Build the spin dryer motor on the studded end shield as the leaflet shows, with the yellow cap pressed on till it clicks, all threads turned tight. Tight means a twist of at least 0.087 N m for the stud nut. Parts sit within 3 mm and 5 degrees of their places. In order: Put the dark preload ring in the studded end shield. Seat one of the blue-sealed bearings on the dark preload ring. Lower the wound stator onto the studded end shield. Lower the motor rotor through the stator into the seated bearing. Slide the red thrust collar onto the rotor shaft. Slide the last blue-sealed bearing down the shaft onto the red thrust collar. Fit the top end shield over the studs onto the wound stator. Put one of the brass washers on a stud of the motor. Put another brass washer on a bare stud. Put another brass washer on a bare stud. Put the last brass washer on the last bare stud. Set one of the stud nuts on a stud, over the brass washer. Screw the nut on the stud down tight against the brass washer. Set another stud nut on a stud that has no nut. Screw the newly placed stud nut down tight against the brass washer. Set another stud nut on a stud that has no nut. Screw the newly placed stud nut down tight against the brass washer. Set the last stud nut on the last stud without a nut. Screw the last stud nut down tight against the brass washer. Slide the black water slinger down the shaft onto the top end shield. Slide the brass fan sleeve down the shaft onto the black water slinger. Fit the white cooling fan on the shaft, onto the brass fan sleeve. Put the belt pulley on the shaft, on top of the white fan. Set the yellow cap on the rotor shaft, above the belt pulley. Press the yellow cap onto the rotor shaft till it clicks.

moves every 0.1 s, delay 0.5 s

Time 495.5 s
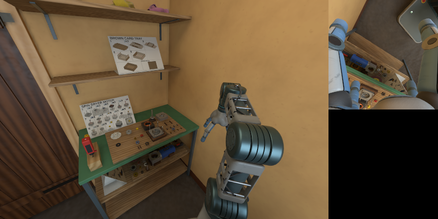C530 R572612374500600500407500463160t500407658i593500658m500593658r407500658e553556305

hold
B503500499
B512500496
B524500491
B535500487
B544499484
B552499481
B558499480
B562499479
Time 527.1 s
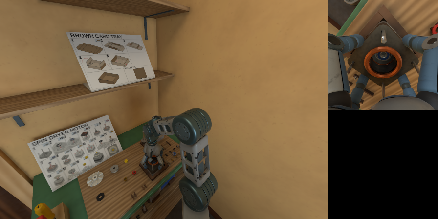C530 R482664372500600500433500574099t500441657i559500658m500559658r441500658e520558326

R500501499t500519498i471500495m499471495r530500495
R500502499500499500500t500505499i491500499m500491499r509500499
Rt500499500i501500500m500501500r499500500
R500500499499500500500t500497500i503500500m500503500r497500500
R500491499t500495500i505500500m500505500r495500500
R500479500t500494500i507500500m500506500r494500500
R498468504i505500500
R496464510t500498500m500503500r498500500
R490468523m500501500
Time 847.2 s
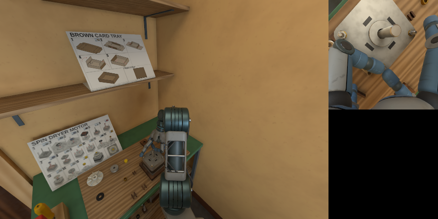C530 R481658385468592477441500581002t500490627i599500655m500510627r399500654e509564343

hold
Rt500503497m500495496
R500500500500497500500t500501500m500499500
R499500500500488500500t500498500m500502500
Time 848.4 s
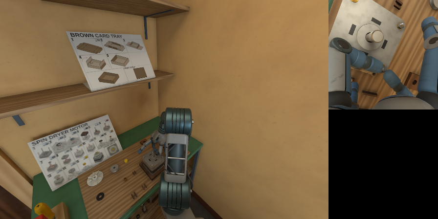C530 R480657385465592480449499586009t500486628i597500656m500514627r403500656e510562338

R501500500500454499500r492500493e487501495
R501500501501456499500i503500497e484502491
R499500501501458499500e481503489
R499500501501459499500
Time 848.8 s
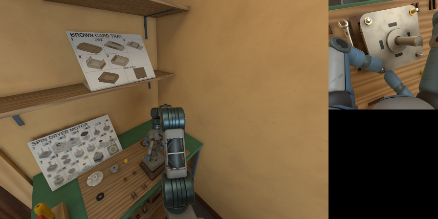C530 R482657384493591460401499515012t500485628i615500646m500515627r386500646e506568349

R500501500502456499500i501500499
R500501500502449499500
R500500500502452498500
R500500500502473497500
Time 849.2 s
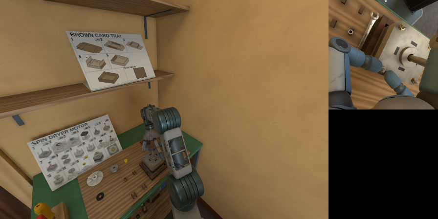C530 R483657385520591465415499448012t500485628i623500639m500515627r377500639e501569349

R502500501501492498500
hold
R500500500
Rt500505500m500495500
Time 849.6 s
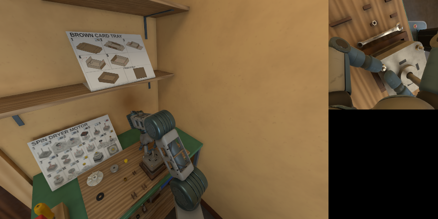C530 R483657386537592486468499405012t500485628i624500638m500515627r376500639e494570343

hold
Rt500505500m500495500
Rt500505500m500495500
R500500500500505500500t500501500m500495500
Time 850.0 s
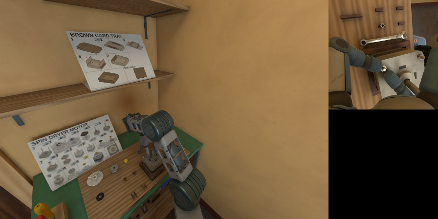C530 R483657386540591493483500401012t500485628i624500638m500515627r376500639e492569340

R500501500500516500500t500502498m500497497
R500502500500527500500t500504495i496500503m500494493r503500503
R500501500500537500500t500507493i493500506m500491490r507500506
R500501500500543500500r507500506e512501514
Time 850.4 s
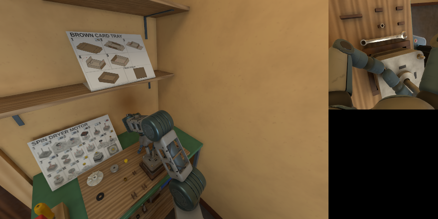C530 R483657386540591493482500402003t500489628i624500638m500511628r376500639e492569340

R500500500500545500500i493500505r507500506
R500500500500544501500i493500505m500491492r507500505
R501500500500543501500i493500505r507500505e516494506
R500500500501544501500i493500505r507500505e519498507
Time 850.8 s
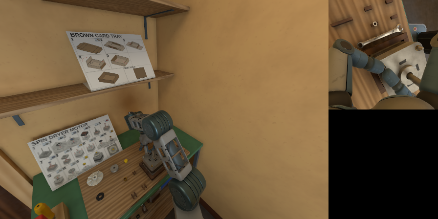C530 R483657386537591482455500411002t500489628i622500640m500510628r377500640e492570343

R501500500500546501500i493500505r507500505e520500506
R501500499500550502500i493500504r507500504
R500500499500555502500i493500504r503500502
R500500499500559502500
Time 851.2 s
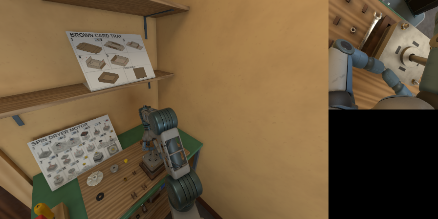C530 R482658385521591465413501450002t500489628i615500646m500510627r385500646e497569348

R500500499499560502500i493500503r502500501
R499500499499560502500r501500500
R499500500500559501500
R500500500500548501500i498500501r502500501
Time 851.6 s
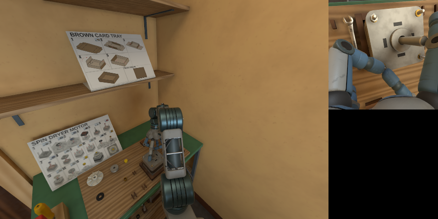C530 R482658385495592461401501517001t500490628i608500651m500510628r393500652e504568349

R500500500500525501500r504500502
hold
hold
Rt500505495m500493493r502500501
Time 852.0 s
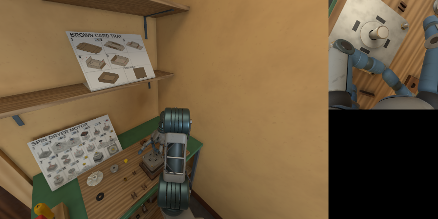C530 R480658386463592485461500592001t500490628i599500655m500510628r396500653e509563339

R500500500500497500500t500502498m500497497r499500500
R499500500500488500500t500499500m500501500
R499500499500475499500t500497500m500503500
R499499499500459499500t500495500m500505500
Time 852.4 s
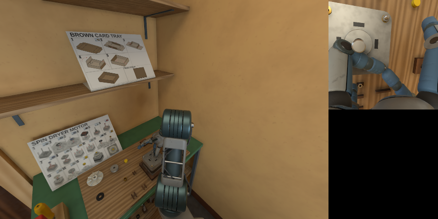C530 R480658386459591498494500600001t500490628i598500655m500510628r399500654e508559330

R499499498500447500500
R499500498500442500500i505500498r496500497
R500500498500442500500i515500491r487500492
R501500498499443499500i518500489r485500490
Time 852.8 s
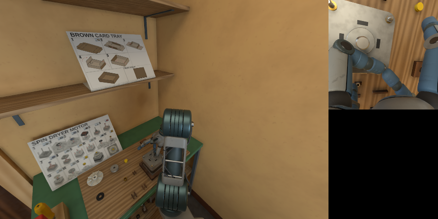C530 R480657386460591493481500598002t500489628i598500655m500511628r398500654e509560332

R502500499500444499500i517500489r484500488
R501500500500448499500i514500490r489500491
R501499500500454499500e486500495
R501500501501457499500i505500495r496500496e484501491
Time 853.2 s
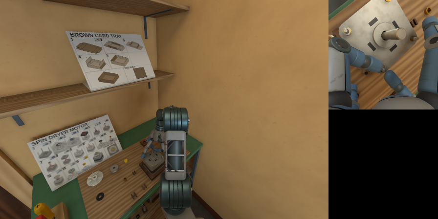C530 R481657384478592467417499555011t500485628i600500655m500515628r396500653e509565345

R500500501501458499500i503500497
R500500501501459499500e484507491
R501501500501456499500r499500499
R499501500502449498500
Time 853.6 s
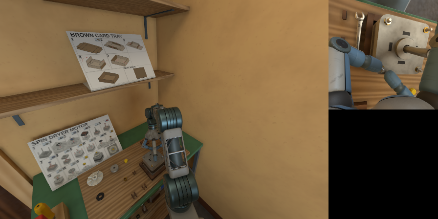C530 R482657384509591460403500477012t500485628i620500642m500515628r379500641e503569350

R500501500502452498500
R501500500502473498500
R501500501501492498500
hold
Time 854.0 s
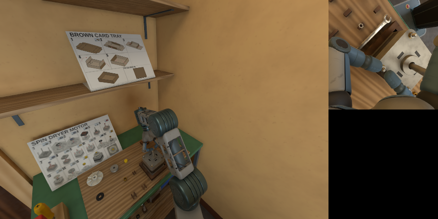C530 R483657385529592473435498424012t500485628i624500638m500515628r377500638e497570347

hold
Rt500505500m500495500
R501500500
Rt500505500m500495500
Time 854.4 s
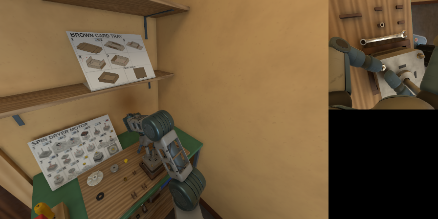C530 R483657386540592493482500402012t500485628i624500638m500515628r376500638e492568340

R500500500500502500500t500505500m500495500
R500500500500512500500t500501499m500499499
R500501500500524500500t500502497i498500502m500496496r502500502
R500501499500535501500t500505494i494500505m500493492r505500504
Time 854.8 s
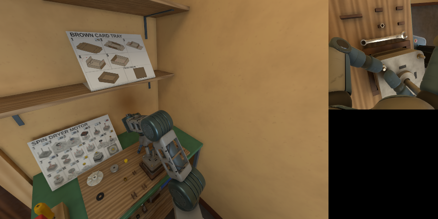C530 R483657386540591493482500402008t500487628i624500638m500514628r376500638e491569340

R500501500501542501500t500506494i493500506m500491491r507500506
R501500500500544500500i493500505r507500505e515497513
R501500500500543500500i493500505r507500505
R500500500500542501500i493500505r507500505
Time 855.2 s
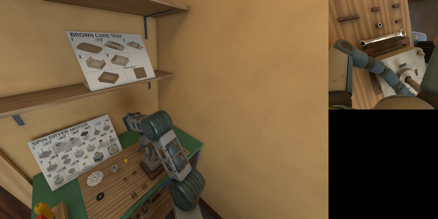C530 R483657386539591488470500405003t500489629i624500638m500511629r376500638e491569341

R500500500500542502500i493500505r507500505e517497507
R500500500500545501500i493500505r507500504e519500507
R501500500500548501500i493500504r507500504
R501500500500553502500i493500504r506500504
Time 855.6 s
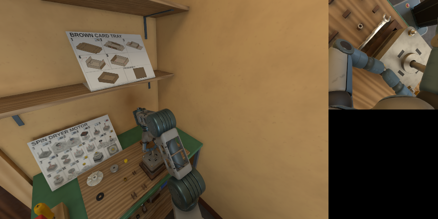C530 R483658385526591468421501439003t500489628i617500644m500511628r383500644e495571347

R500500499500558502500i492500504
R500500499500560502500r504500503
R500500500500560502500i495500503m500491492r506500503
R500500500500559502500i496500502r507500503
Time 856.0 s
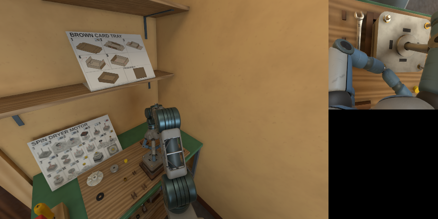C530 R482658385502592460400502500003t500489628i609500649m500511628r391500649e501569349

R500500500500555501500
R500500500500535501500
hold
R500500500499502500500
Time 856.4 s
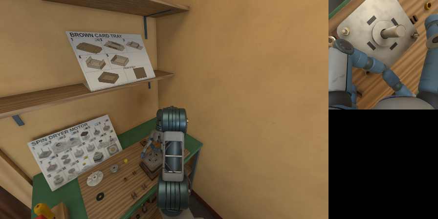C530 R481658385474592471426500568003t500489628i602500653m500511628r396500652e507566344

hold
hold
R500500500500499500500t500505496m500493494
R500500500500497500500t500502498m500498498
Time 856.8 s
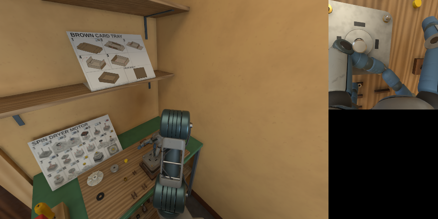C530 R481658386459591498493499600003t500489628i598500655m500511628r402500655e508560330

R500500500500488500500t500499500m500501500
R500499499500475500500t500496500m500504500
R499499499500459500500t500495500m500505500
R498499498500448500500i502500499m500504500r498500499
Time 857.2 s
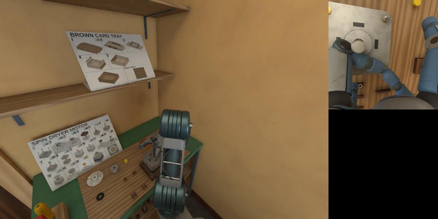C530 R480658386460591498493500600003t500489628i598500655m500511628r402500655e507560330

R499500498500442500500i512500493m500502500r488500494
R501500498500441499500i515500491r481500489
R501500498500443499500i519500488
R501500499500444499500r485500489
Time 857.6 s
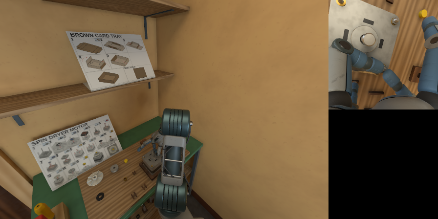C530 R480657386462592487467500594007t500487628i598500655m500513628r402500655e508561334

R501500500500448499500r491500493
R501499500500452499500i506500495r493500495e485500496
R501500501500455499500i506500496r496500497e483501492
R500500501501457499500r497500498
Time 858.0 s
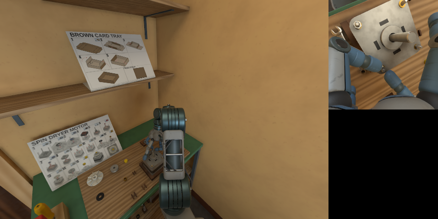C530 R481657384486592463407500536012t500484628i609500649m500516628r390500648e506567347

R500500501502457499500e484506490
R501501501502454499500i501500499
R499501500502447498500
R500501500501455497500
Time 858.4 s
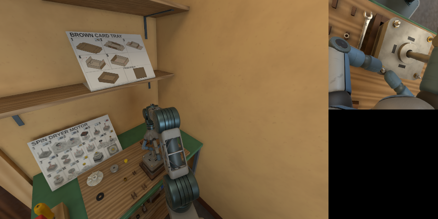C530 R483657384515591462408499461012t500484628i620500641m500516628r378500640e500568349

R502500500501478498500
R501500501
R501500501501500499500
R500500500
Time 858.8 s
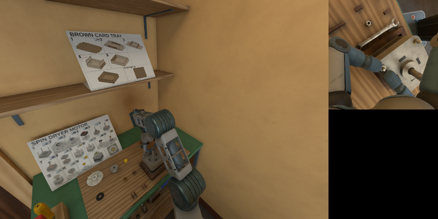C530 R483657386534592481454499411012t500484628i624500638m500516628r376500638e494570345

hold
Rt500505500m500495500
hold
Rt500505500m500495500
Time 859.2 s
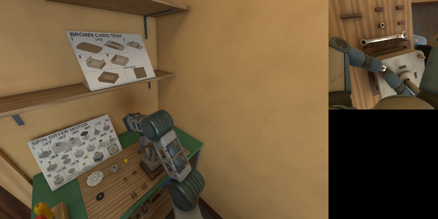C530 R483657386540591493482500402012t500484628i624500638m500516628r376500638e492568340

Rt500505500m500495500
R500500500500506500500t500500499m500495500
R500500500500517500500t500501498m500498497
R500501500500530500500t500504496i497500502m500495494r502500502
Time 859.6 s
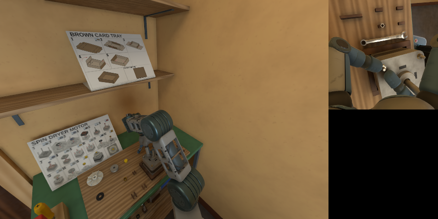C530 R483657386540591493482500402008t500486628i624500638m500514628r376500638e491568340

R500501500500539501500t500506495i494500505m500492491r506500505
R500500500500544501500t500506495i493500506m500491492r507500506
R501500500500544500500i493500505r507500506e516496512
R501500500499542500500i493500505r507500505
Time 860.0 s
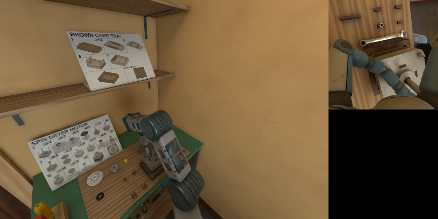C530 R483657386540591491476501403002t500489629i624500638m500510629r376500638e491568340

R501500499500541501500i493500505r507500505e515495506
R501500499501544502500i493500505r507500505e520497506
R501500499500547502500i493500505r507500505e520500506
R501500499500550502500i493500504r507500505
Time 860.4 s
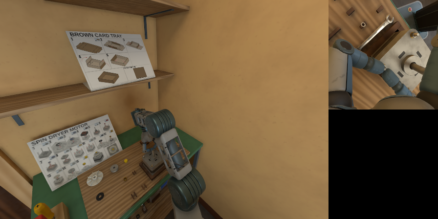C530 R482657385528591471426501433002t500489627i618500643m500510628r381500643e494571346

R500500499500555502500i493500504r506500504
R500500499500559502500i492500504m500491492r503500502
R500500499499560502500i493500504r500500499
R499500499499559502500i494500503r499500499
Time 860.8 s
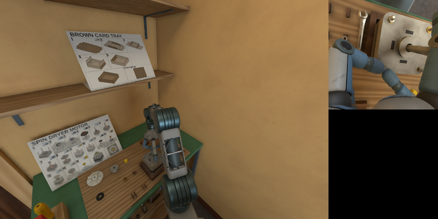C530 R482658385505592461400501491001t500489628i610500649m500510628r389500649e500569349

R499500500500559501500r501500500
R499500500500546500500r505500502
R500500499500522500500
Rm500491491r505500503
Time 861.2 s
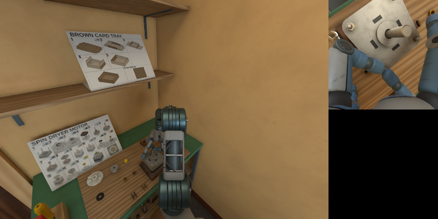C530 R481658385473592471427500568001t500489628i602500653m500510628r395500653e507566345

R499500500500500500500r504500502
hold
hold
Rt500503498m500495496r500500499
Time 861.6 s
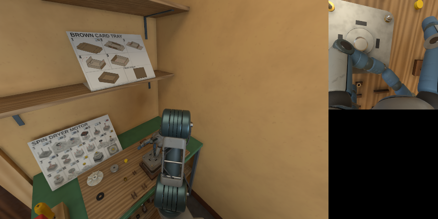C530 R481658387460592497492500600001t500489628i598500655m500510628r397500653e508560332

R499500499500497500500t500501500m500500501r498500499
R499499499500487500500t500498500m500502500
R499500499500475500500t500495500m500505500
R499500499500459500500
R499499499500447500500
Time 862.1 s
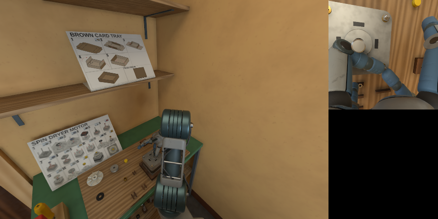C530 R480658386460591498493500600001t500489628i598500655m500510628r402500656e508559330

R500499499500442500500i511500494r490500495
R500500498500441499500i515500491r483500490
R501500498500442499500i515500491r483500489
R501500499500444499500i513500491
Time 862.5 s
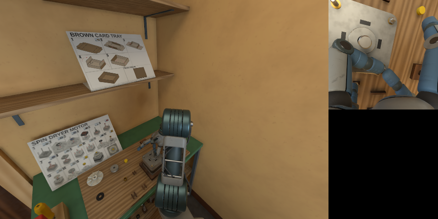C530 R480657386461591490474500597005t500488628i598500655m500512628r400500655e509561334

R501500500500449499500i510500493r493500494
R501501502500454499500i508500494r494500495e485501497
R500501502500462499500i506500495r495500495e484502494
R499500500501479499500i505500496r496500496
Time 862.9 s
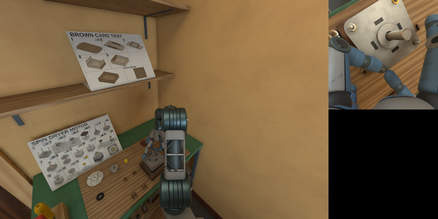C530 R481657384482592464411500545011t500484628i605500652m500515628r392500651e507567347

R500500500501493499500
hold
Ri501500499
hold
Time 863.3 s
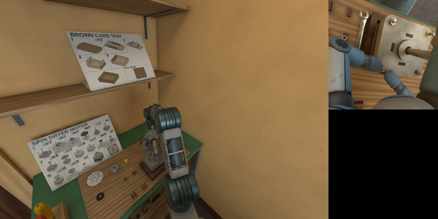C530 R482657384509591461403499477011t500484628i618500643m500515628r381500643e500569349

Rt500503500m500497500
Rt500505500m500494500
R500500501501501500500t500505500
Rt500505499m500494499
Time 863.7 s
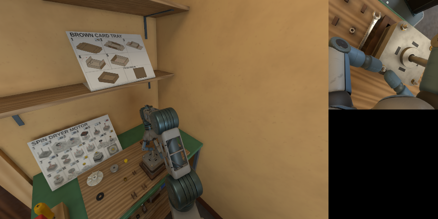C530 R483657385520591464413500451011t500484628i624500638m500515628r377500639e498569348

R500500500t500505499m500499499
R500500500500508500500t500501498i499500500m500497497
R500500500500518500500t500502497i497500502m500495495r502500502
R500501500500530500500t500503496i495500505m500493494r504500504
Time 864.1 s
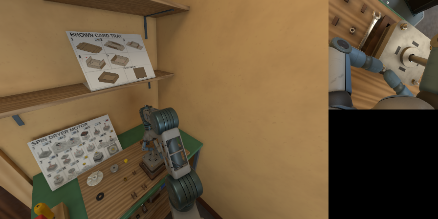C530 R483658385520591464413500451007t500487628i624500638m500513628r376500639e498569348

R500500500500541500500i494500505r506500505e512501505
R500500500500548501500t500504497i494500505r506500505
R501500500500553502500t500505496i493500505m500494495r505500504
R500500499500558501500i493500505m500493494r506500505
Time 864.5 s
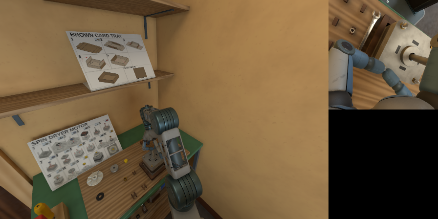C530 R482657385518592464410500456002t500490628i624500638m500511629r376500639e498569348

R500500499499559501500i493500505m500492494r506500505
R500500500499559502500t500505495i493500505m500492493
R500500500500559502500t500506495i493500505m500491492r502500501
R500500500500552501500i493500504
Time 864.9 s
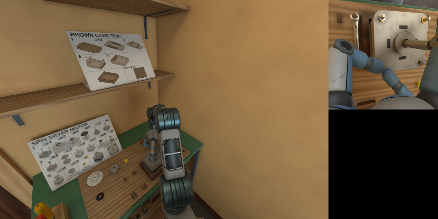C530 R481658385497592461401501511001t500489628i618500643m500510628r382500643e501569349

R500500500500529500500i494500503r501500500
hold
R500500500500500500500t500506494i494500503m500490491r502500501
Rr507500504
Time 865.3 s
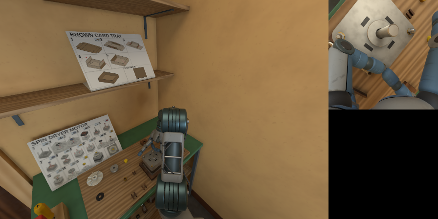C530 R481658386467592478445500583001t500489628i610500649m500510628r388500648e508564340

Rt500504496i498500501m500493494r505500503
Rt500501499i502500499m500498499r499500500
R499500500500496500500t500498500i503500498m500502500r496500498
R499500499500486500500t500496500m500504500
